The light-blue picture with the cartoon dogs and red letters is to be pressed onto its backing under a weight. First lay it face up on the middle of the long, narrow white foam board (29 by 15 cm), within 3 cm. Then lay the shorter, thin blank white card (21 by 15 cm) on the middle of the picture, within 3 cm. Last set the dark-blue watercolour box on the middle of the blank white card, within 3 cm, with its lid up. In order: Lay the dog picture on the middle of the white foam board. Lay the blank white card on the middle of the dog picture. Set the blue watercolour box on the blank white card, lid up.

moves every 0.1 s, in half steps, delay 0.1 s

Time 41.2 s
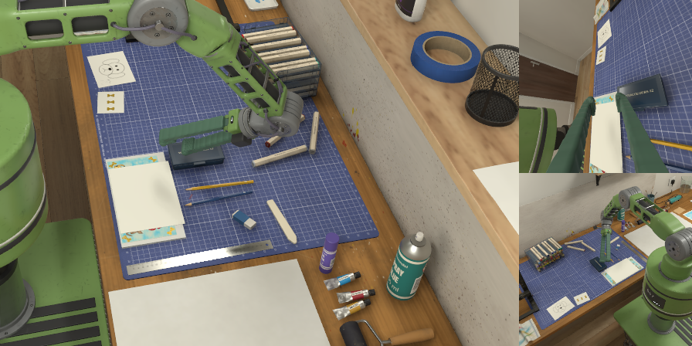C545 R473810577427562530569565533054e468690539

R511496505505472476511
R509498505505472476500
R509500507504472478507
R510502507505470481500
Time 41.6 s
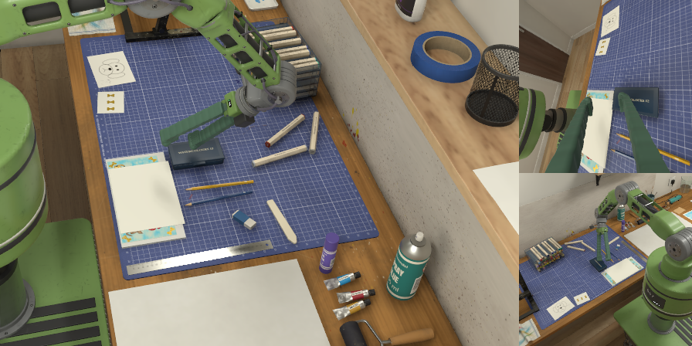C545 R476810579435573518570550550068e465680545

R510502507505470481507
R510502507505470481500
R509502507505470481507
R510504507505470481500
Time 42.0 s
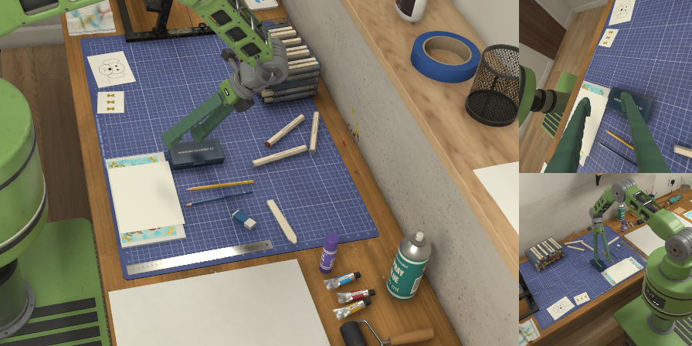C545 R478810581445583507562536570081e460671552

R510506507505468483507
R510506507504468485500
R509506507504468485507
R509506507504468485500
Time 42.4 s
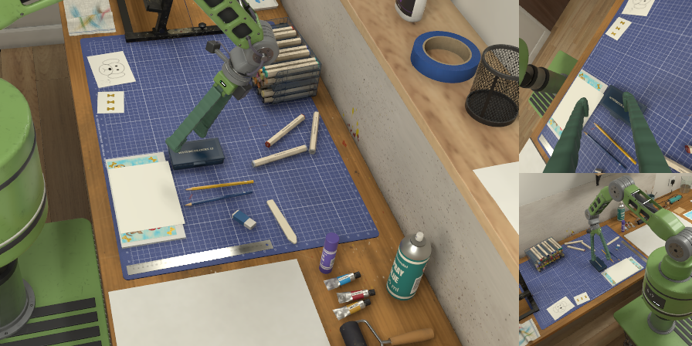C545 R480811582454589499549527583091e458668557

R510506507504468485506
R510506507506468487500
R510506509506466487506
R510508507504466487500
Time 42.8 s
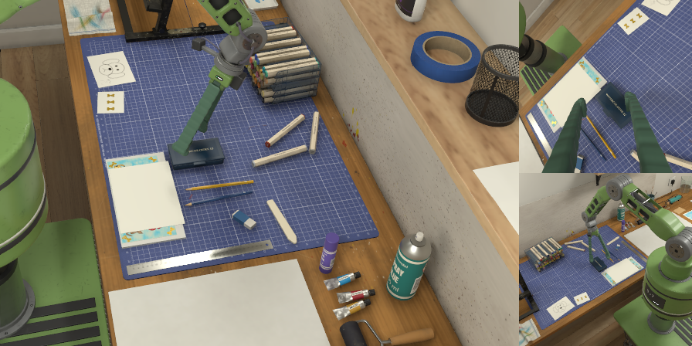C545 R482813583465593492529519594101e454663561

R509508507504466487504
R510508507505466489500
R510508507505468489500
R510508509503466488500
